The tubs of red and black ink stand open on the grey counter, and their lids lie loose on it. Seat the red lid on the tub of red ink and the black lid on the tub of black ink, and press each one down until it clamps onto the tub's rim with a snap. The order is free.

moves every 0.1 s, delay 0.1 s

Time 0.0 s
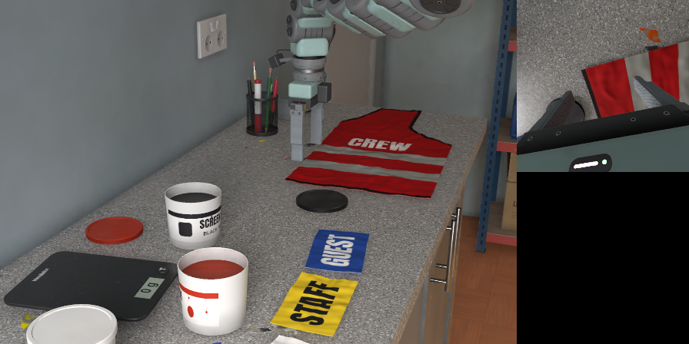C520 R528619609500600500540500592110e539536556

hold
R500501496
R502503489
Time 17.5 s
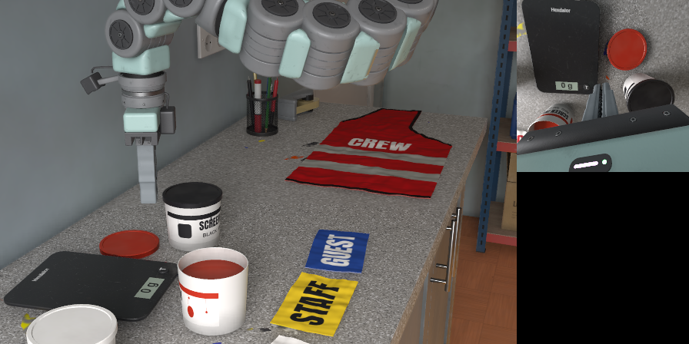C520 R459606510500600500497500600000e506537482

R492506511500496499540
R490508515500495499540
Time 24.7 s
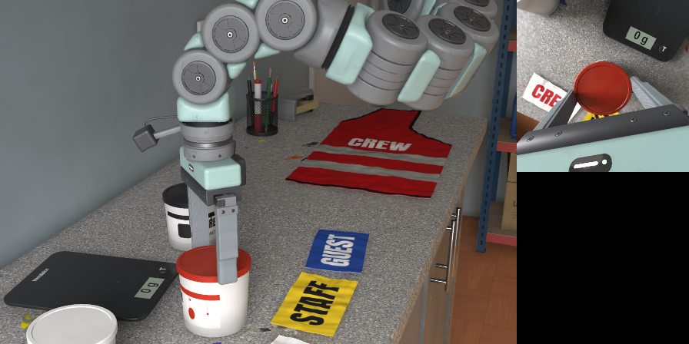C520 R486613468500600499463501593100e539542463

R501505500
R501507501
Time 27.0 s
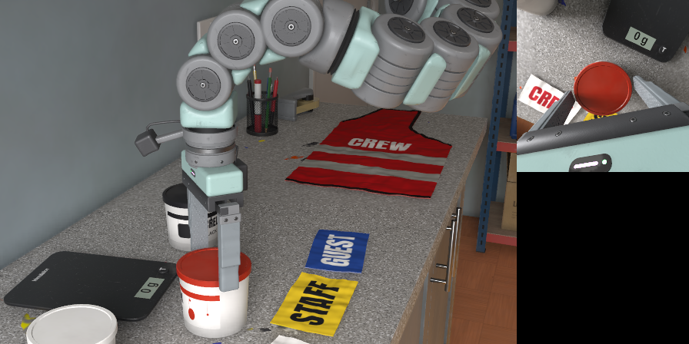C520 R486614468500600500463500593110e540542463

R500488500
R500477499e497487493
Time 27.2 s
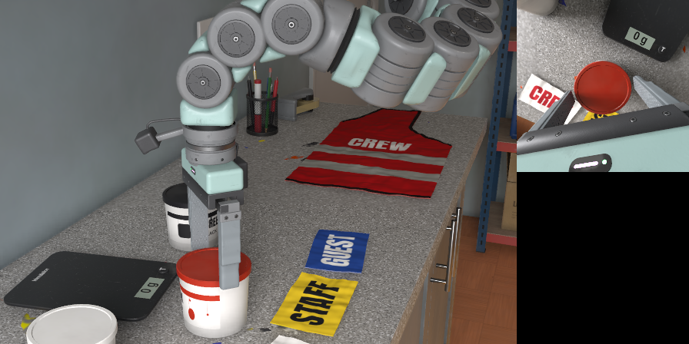C520 R486612468500600500463500593110e540542462

R499469499e496479489
R500464499e495470485
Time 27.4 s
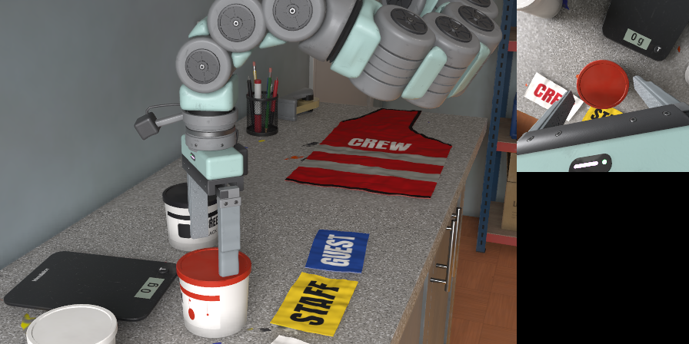C520 R485605468499600500463500593110e539537460

R501464500e496467485
R500470500e496471488
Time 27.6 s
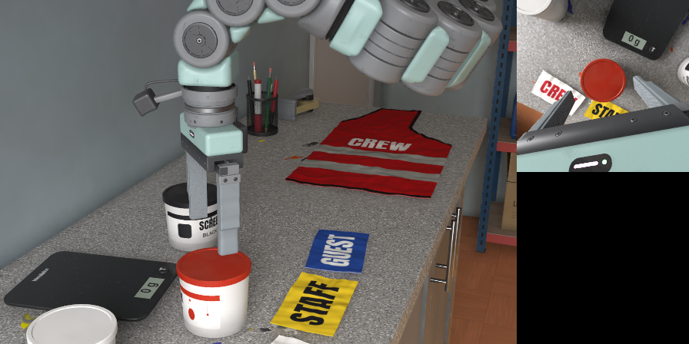C520 R486599468499600499463500593110e539534458

R501480501e497479492
R501490501501500499500e498489496
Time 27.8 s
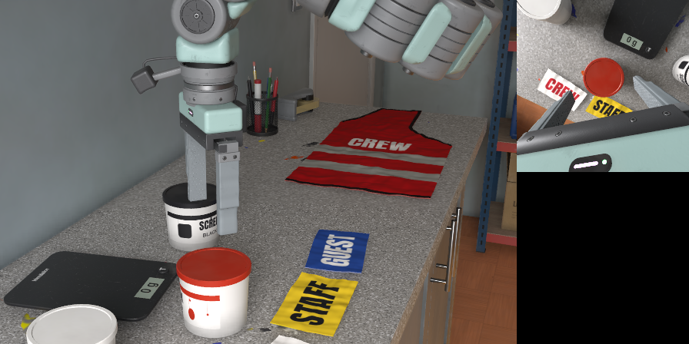C520 R486593468499600499463500593110e538527456

hold
hold
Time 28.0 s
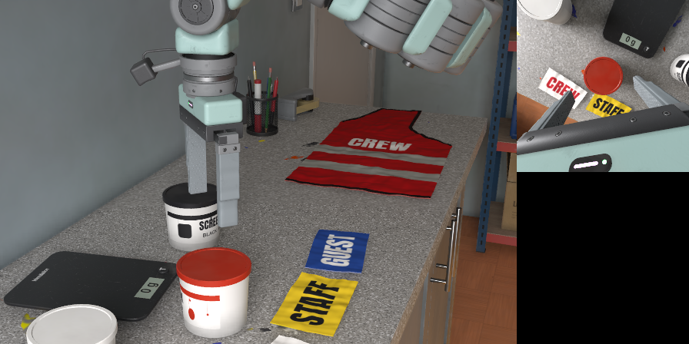C520 R486591468500600500463500593110e538524455

hold
hold
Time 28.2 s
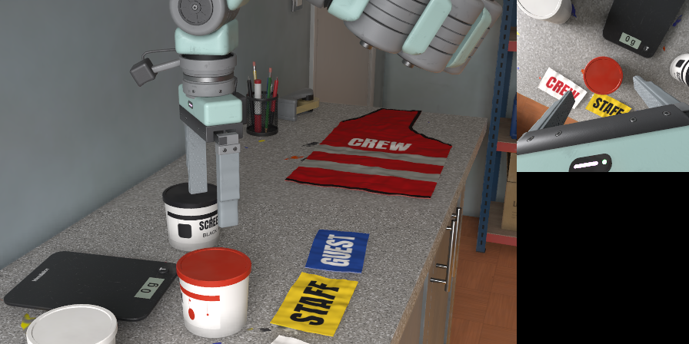C520 R486591468500600500463500593110e538524455

hold
hold
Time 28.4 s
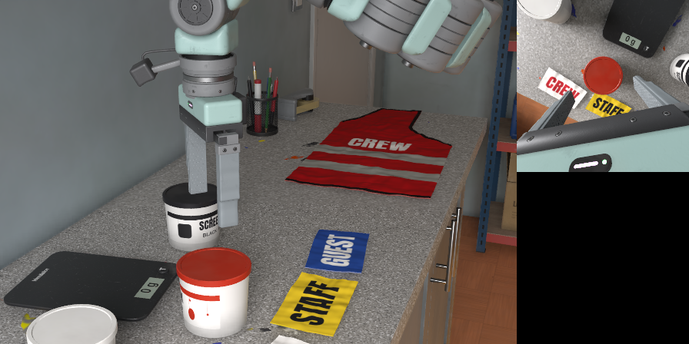C520 R486591468500600500463500593110e538524455

hold
hold
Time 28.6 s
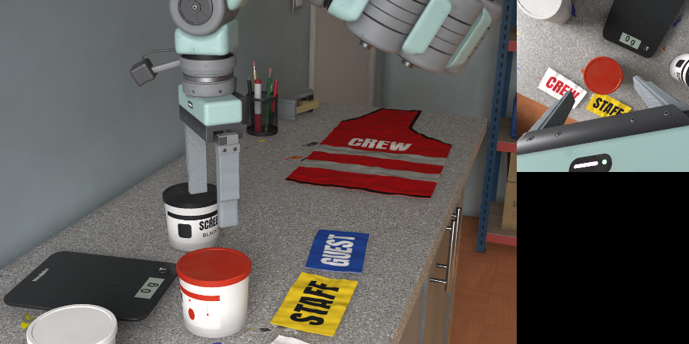C520 R486591468500600500463500593110e538524455

hold
hold
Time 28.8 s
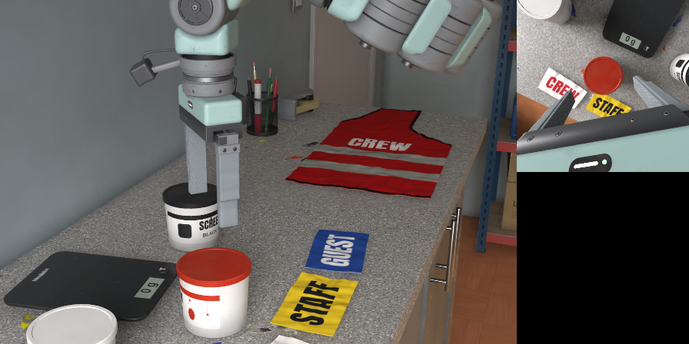C520 R486591468500600500463500593110e538524455

done
